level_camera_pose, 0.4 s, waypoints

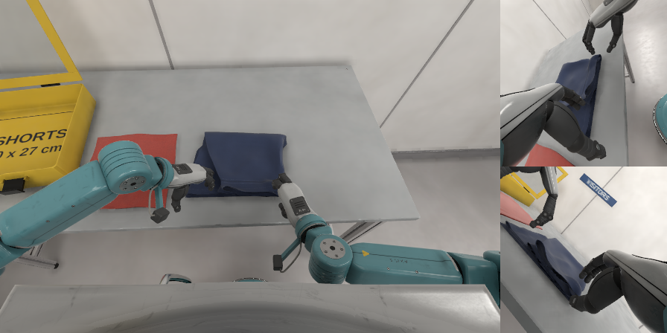R 79 545 246, -12 87 47, -22 -49 85, 38, tips 15 23 124, 21 75 125, 5 76 125. L -143 524 238, -10 99 -10, -70 -15 -70, 83, tips 15 3 124, 22 -96 125, 5 -96 125. Base. Head 0 58. Camera 603, 0 85 53, 100 0 0
R520636311488587547478451585038t500500500i500500500m500500500 L464631310490599490430485430083t500500500i500500500m500500500 B500500500 E500500

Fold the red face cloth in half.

R522629306493597525476474593045t500494500i500503501m499502500 Li500501500
